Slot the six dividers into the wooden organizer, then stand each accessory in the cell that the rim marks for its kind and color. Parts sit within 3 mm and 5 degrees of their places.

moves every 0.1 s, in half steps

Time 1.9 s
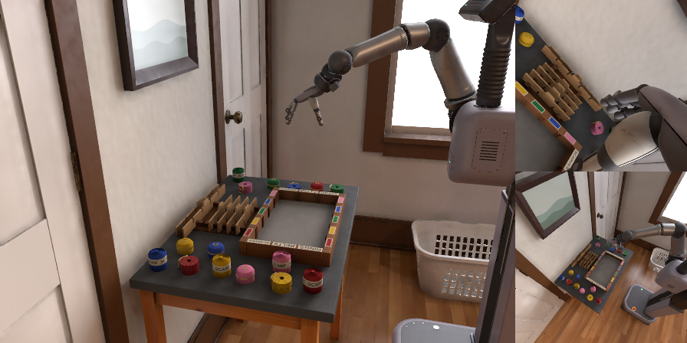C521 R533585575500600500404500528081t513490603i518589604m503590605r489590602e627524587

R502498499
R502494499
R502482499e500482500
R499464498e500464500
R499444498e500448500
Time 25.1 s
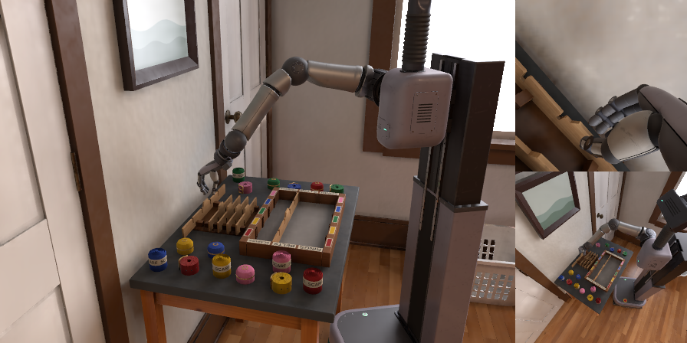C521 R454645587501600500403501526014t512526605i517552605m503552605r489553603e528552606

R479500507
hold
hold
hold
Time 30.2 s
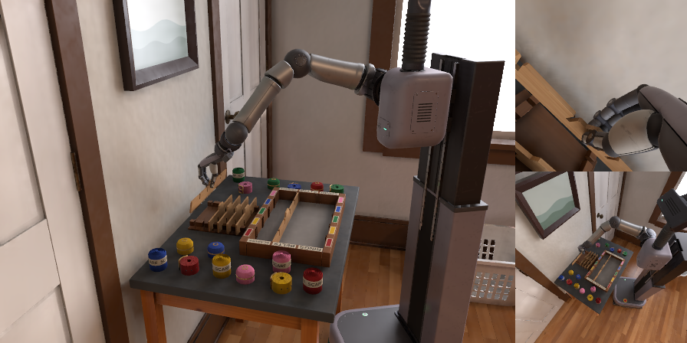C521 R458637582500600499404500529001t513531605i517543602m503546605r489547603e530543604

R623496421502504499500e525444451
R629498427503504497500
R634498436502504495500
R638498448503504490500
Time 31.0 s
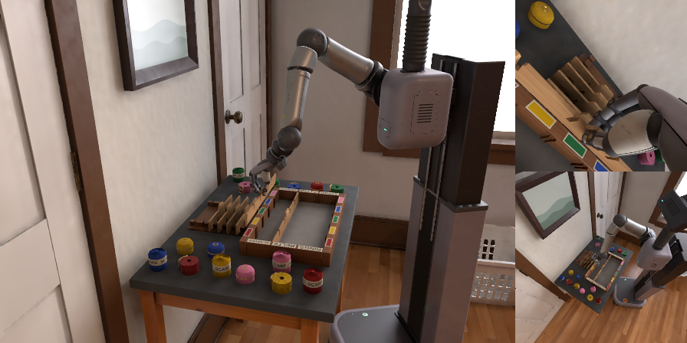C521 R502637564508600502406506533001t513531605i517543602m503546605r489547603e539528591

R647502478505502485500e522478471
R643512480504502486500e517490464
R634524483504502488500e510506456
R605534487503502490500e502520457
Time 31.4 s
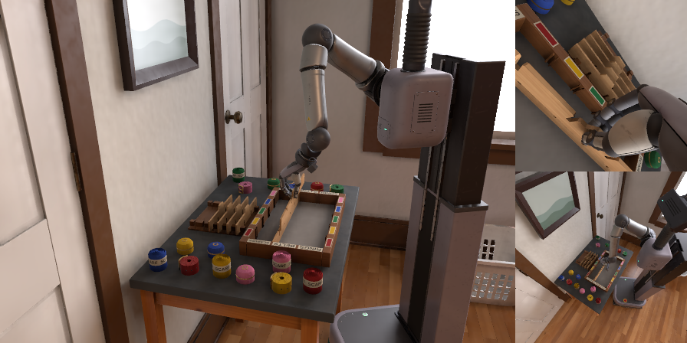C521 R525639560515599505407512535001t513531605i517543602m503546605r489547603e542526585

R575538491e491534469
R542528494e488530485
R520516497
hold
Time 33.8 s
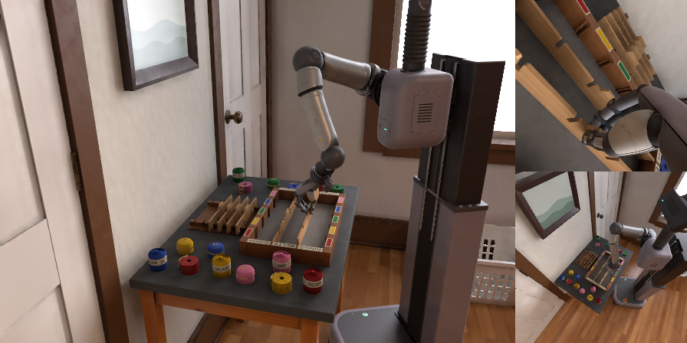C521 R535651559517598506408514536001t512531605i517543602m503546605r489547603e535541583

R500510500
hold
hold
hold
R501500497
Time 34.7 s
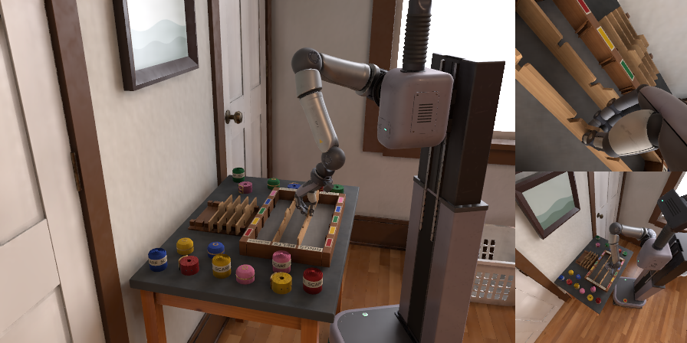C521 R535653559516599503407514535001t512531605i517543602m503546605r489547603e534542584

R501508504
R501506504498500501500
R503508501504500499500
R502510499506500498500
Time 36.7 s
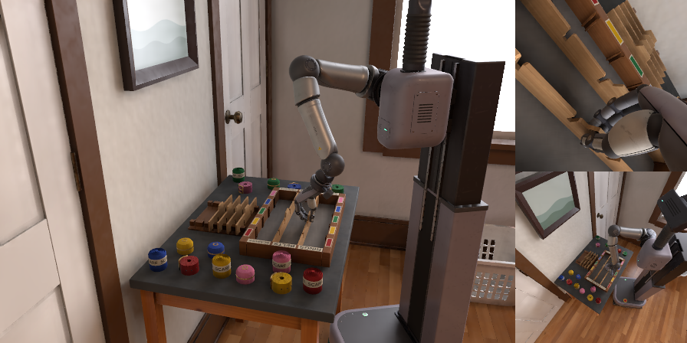C521 R535658559517599503407515535005t513529605i517545602m503547605r489548603e533547584

R502482499t500496499i500504500m500505500r500505500
R500466500t500497500
R500442500t500497500i500504502m500503500r500503500
R496424499501498502500t500499500
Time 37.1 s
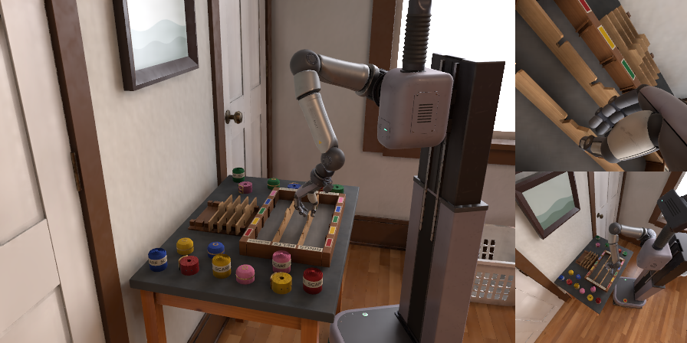C521 R535652559516599503407514535013t513526605i517549603m503552605r489553603e533543585

R479420501499496509500i500502502
R459426504497494516500i500502501
R443436505495492521500
R439442507495490523500e514456533
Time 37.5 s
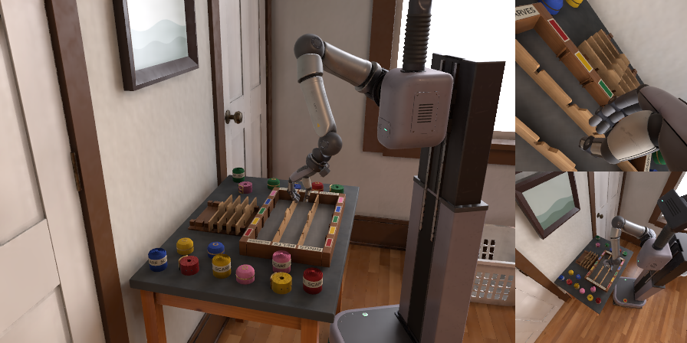C521 R528640559508600501405507532014t513526605i517552605m503552605r489553603e537533590

R447454506496492518500
R461464505496494514500
R477478502499496509500
hold
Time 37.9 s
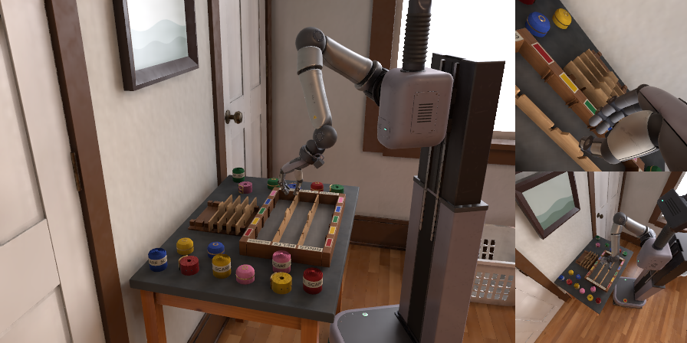C521 R521635560500600500404500528014t513526605i517552605m503552605r489554603e538528594

hold
hold
hold
R479504507
R455508516
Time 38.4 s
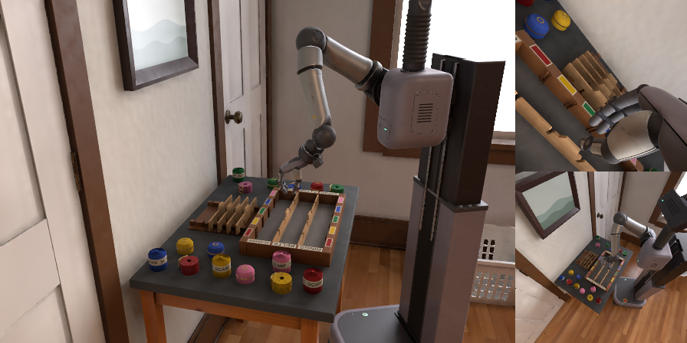C521 R520635561500600500404500528014t513526605i517552605m503552605r489553603e538528594

R417516529
R389520539
R370524547
R363526550
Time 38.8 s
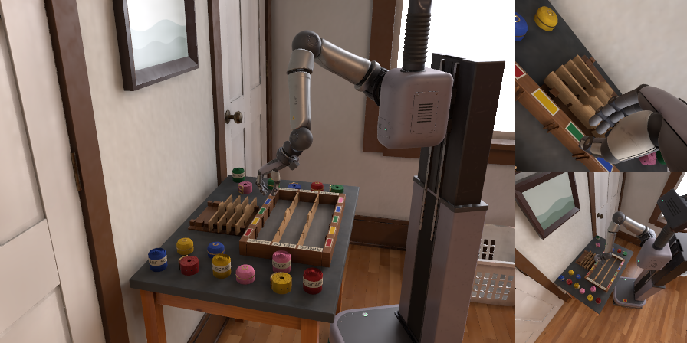C521 R502638567500600500404500528014t513526605i517552605m503552605r489554603e536531599

R359526551
R359526551
R361524551
R367524549
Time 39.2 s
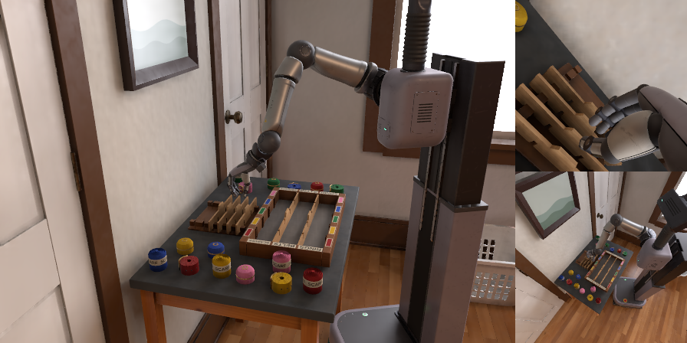C521 R479643575501600500404500528014t513526605i517552605m503552605r489554603e532538603

R387518541
R413514530
R449506518
hold
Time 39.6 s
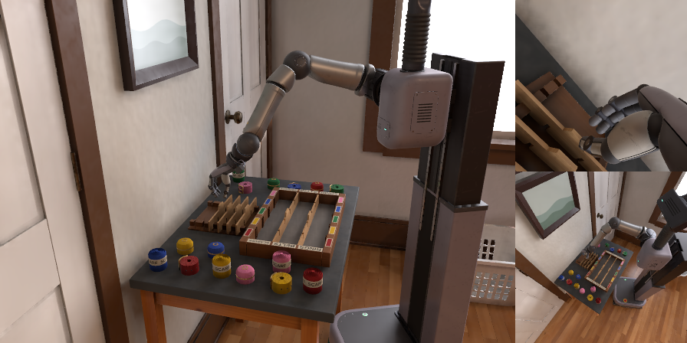C521 R465645580500600500404500528014t513526605i517552605m503552605r489554603e529546604

hold
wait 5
R503498497
hold
hold
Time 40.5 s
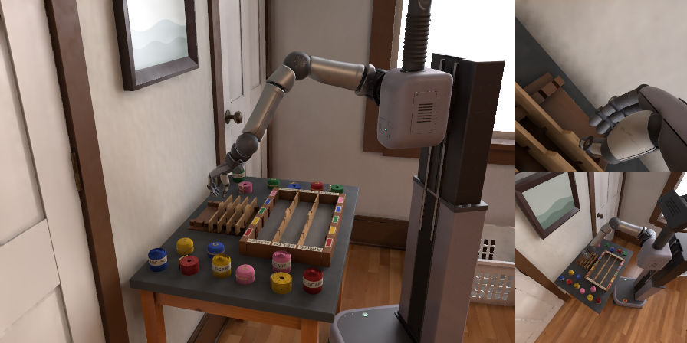C521 R465645580500600500404500528014t513526605i517552605m503552605r489554603e529546604

hold
R501514497
R501530496
R502548495
R501554497
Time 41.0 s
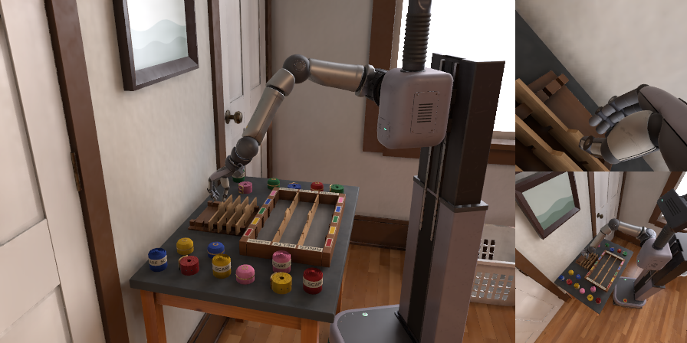C521 R465649580500600500404500528014t513526605i517552605m503552605r489554603e529550603

R501550497e492546496
R502540499
hold
R502510499
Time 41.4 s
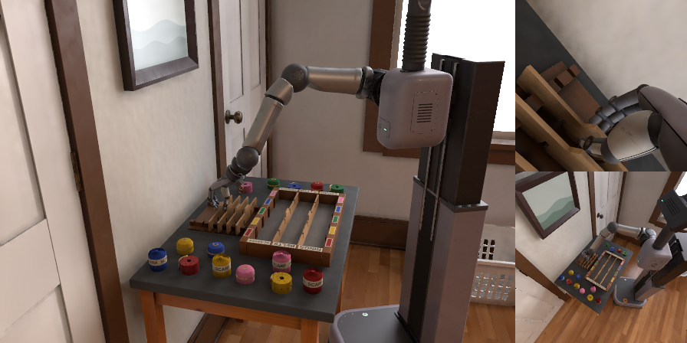C521 R465657580500600500404500528014t513526605i517552605m503552605r489554603e528556602

hold
hold
hold
Rt501512498i500487495m500493500r500493499
hold
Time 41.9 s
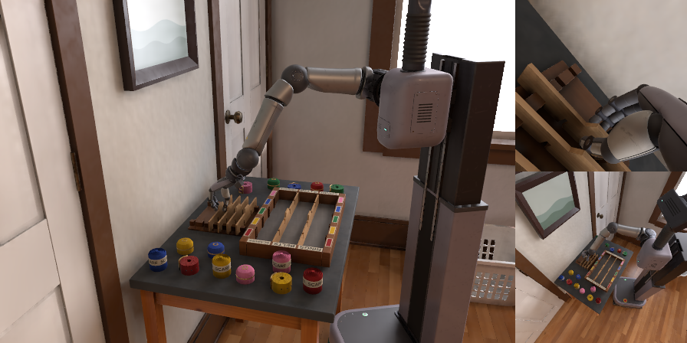C521 R465657580500600500404500528011t513527605i517550604m503551605r489552603e528556602

Ri500488495
Rt501511497i499489495
Rt502517495i499488495
Ri499488494
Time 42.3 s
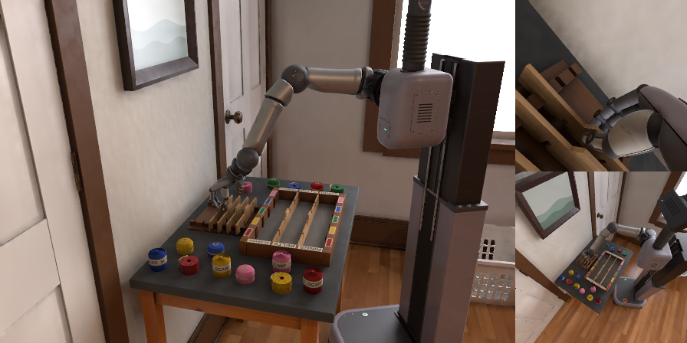C521 R465657580500600500404500528001t513531605i518544602m503546605r489547602e528556602

Ri499487493
hold
Rm500499500
hold
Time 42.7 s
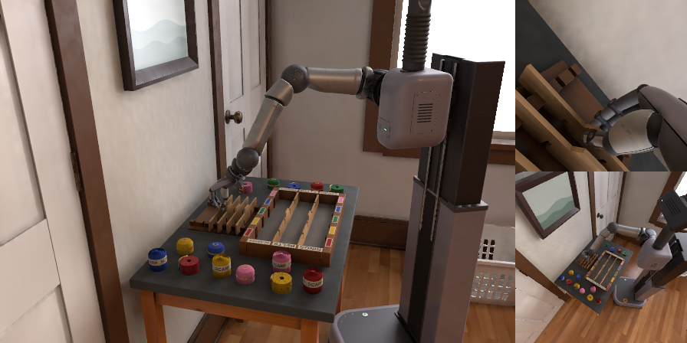C521 R465657580500600500404500528000t513532605i516544602m503546606r489547602e528556602

hold
hold
hold
R501498502
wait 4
R502484499
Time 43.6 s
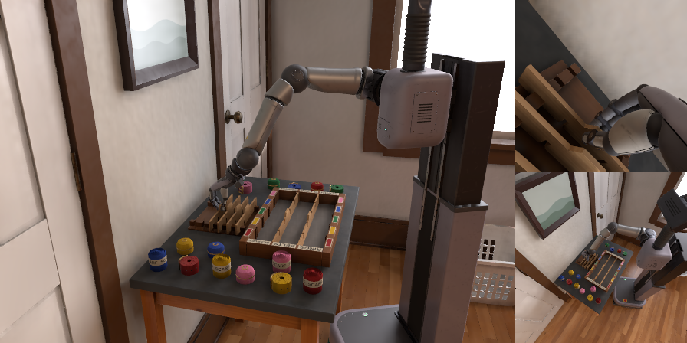C521 R465657580500600500404500528000t513532605i516544602m503546606r489547602e528556602

R502468499
R500440500
R502422499
R501416497
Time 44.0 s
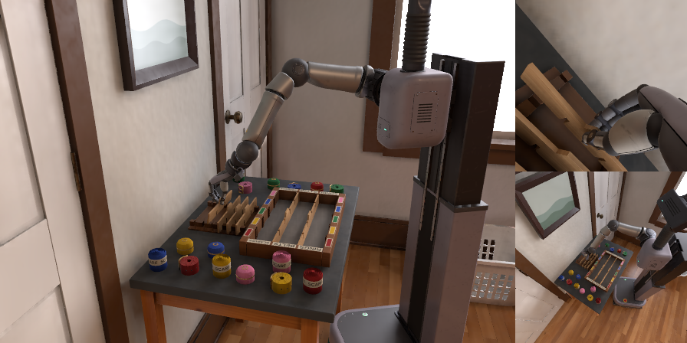C521 R464650580500600500404500528000t512532605i516544602m503546606r489547602e528550604

R504426499
R504448499
R502472499
hold
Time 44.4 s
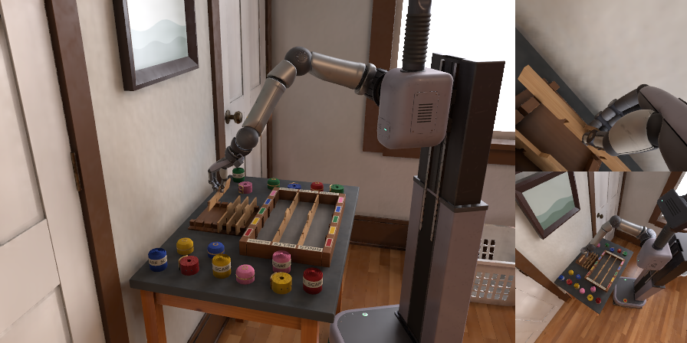C521 R465640580500600500404500528000t512532605i516544602m503546606r489547602e530543605

hold
hold
R517498500500484500500
R535498503500468500500
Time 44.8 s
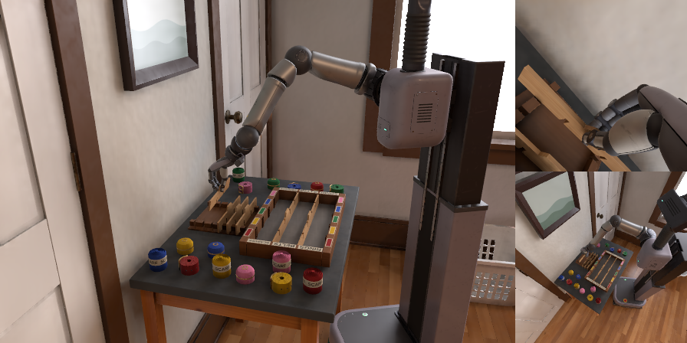C521 R466640580500600500403500524000t512532605i516544602m503546606r489547602e531542606

R562498508500444500500e513470557
R582496512499426498500
R602498513501416497500
R614498511503410497500
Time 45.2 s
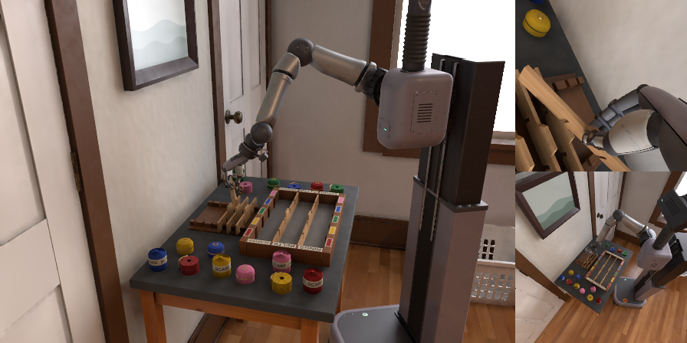C521 R478640582500600501401501484000t512532605i516543602m503546606r489547602e533537617

R624498510505408496500e537492612
R630496510509408495500e543494606
R640496513513412494500e544494590
R644498513514416493500e544486572
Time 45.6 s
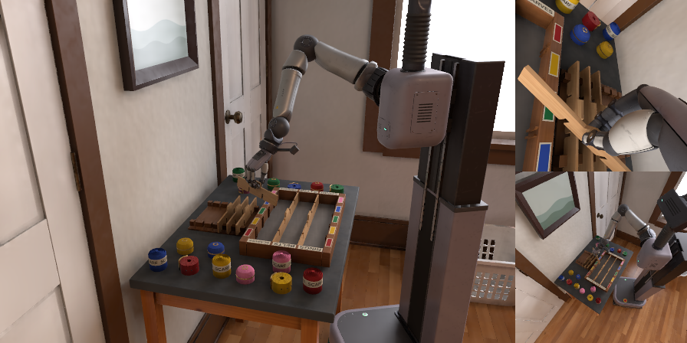C521 R500640585501600507421505438000t512532605i516543602m503546606r489547602e540536635

R648498512516420492500e541478549
R648500512516424492500e535476532
R646504513516430492500e529484528
R638512513514440493500e523498530
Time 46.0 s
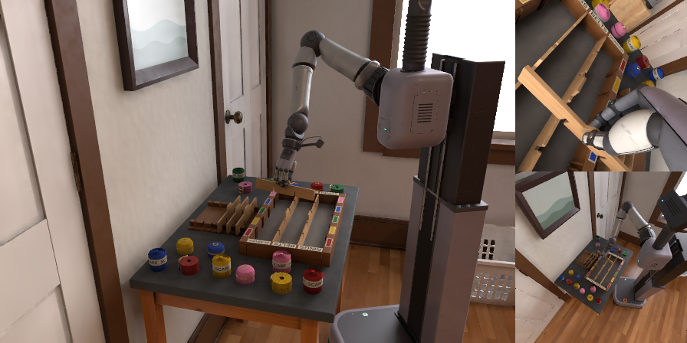C521 R524640587500599516454514412000t512532605i516543602m503546606r489547602e546534643

R614520511511456494500e514520533
R585524506e509536537
R550518504504488499500e505532528
R523510500e503520516
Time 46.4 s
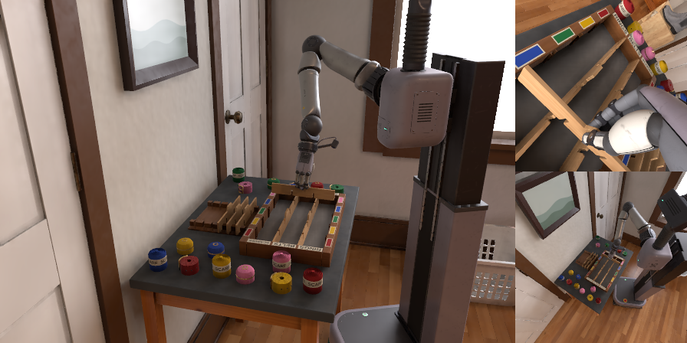C521 R537643589499598519468518407000t512532605i516543602m503546606r489547602e548538648

hold
hold
hold
R504500499502502499500
R504502499
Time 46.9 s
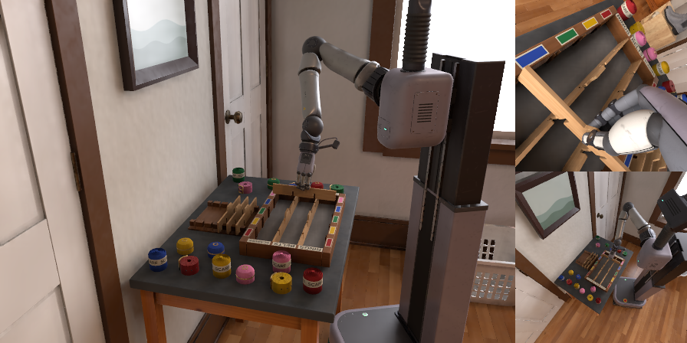C521 R537644589499598520468519407000t512532605i516543602m503546606r489547602e548539649

R504508499
R502512499503502501500
R502518499
R503520497501500504500e500538517
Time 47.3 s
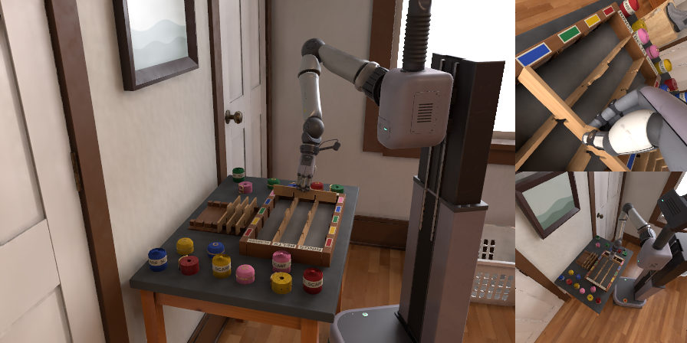C521 R538645589499598521467520408000t512532605i516543602m503546606r489547602e548541650

R503522497502500506500e502546523
R503520497502500506500e504546524
R506516498502500506500e505536520
R508508497
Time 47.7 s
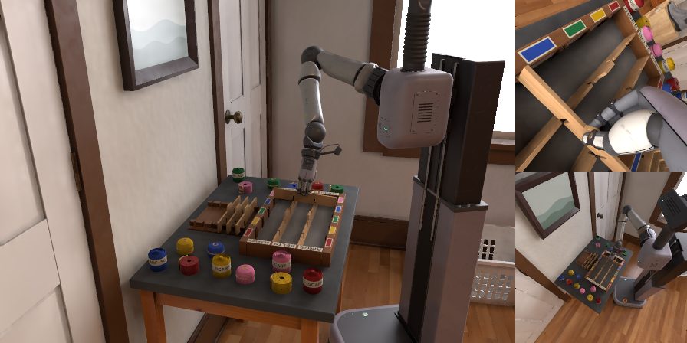C521 R538649589497598522467520408000t512532605i516543602m503546606r489547602e548548653

R506504498499500498500
R503504497498500494500e501504502
R501508497497500491500e497502497
R499510498496500489500e494500494
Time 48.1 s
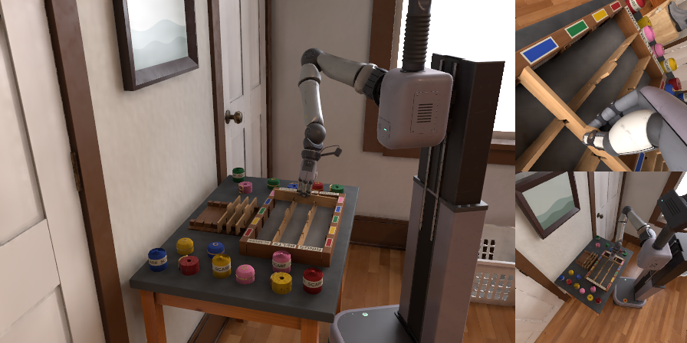C521 R538650588498598521467520408000t512532605i516543602m503546606r489547602e548549653

R500508500497500491500e493496492
Re496498495
hold
hold
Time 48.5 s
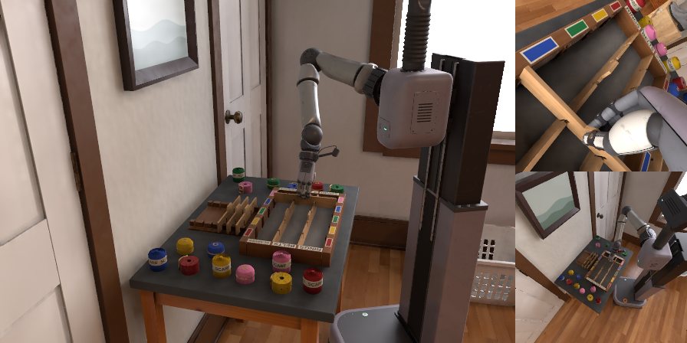C521 R538651589502598520468520407000t512532605i516543602m503546606r489547602e547549652

hold
R501502497498500494500
R499506498499500492500
R497506499499500492500
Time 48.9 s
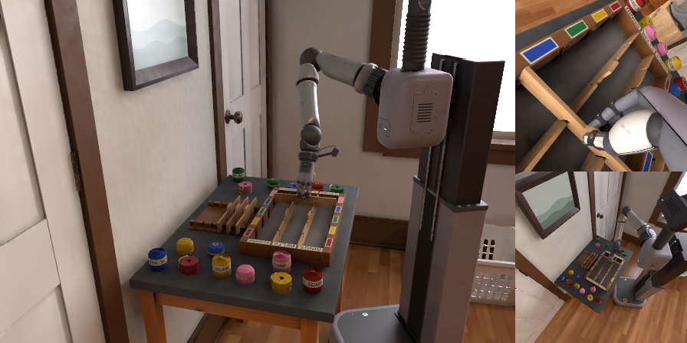C521 R538652589504598519468520407000t512532605i516543602m503546606r489547602e546548651

R496504499
R500504500501500502500
R502506499503500508500
R504510499502500512500
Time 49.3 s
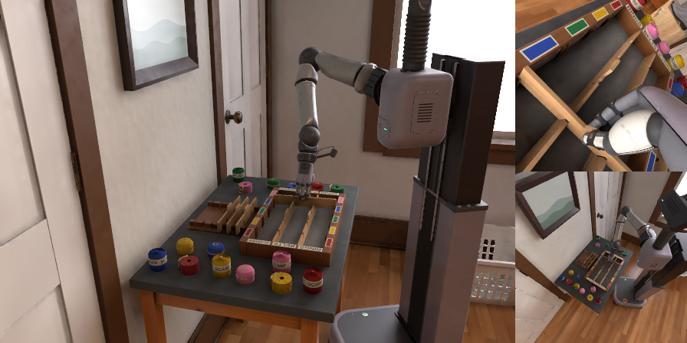C521 R538653589505598520468520407001t512532605i516543602m503546606r489547602e546549651

R503510497502500512500
R505508496
R505504496
R506504498499500498500
